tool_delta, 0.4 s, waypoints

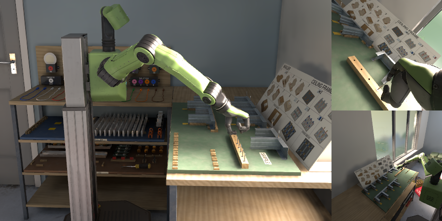R 295 501 1378, 14 99 -3, 96 -12 27, 5, tips 17 33 106, 18 61 108, 6 43 74, -10 40 66. Base. Camera 579, 0 28 96, 100 0 0

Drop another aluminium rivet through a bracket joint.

R501501500500500500501t500500500i500500500m499500500r500500500 B500500501
